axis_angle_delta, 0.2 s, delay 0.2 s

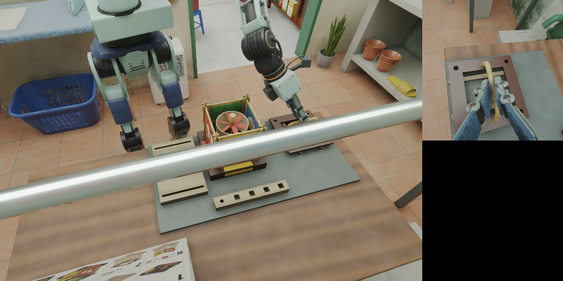R 607 391 879, 39 46 -80, 92 -16 36, 9. Camera 978 -85 1434, -58 26 -77, 42 91 -1

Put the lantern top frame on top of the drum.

position: -0.1 -0.1 1.5; rotation: 0.00 0.01 -1.00 1.2; gripper: 0.0
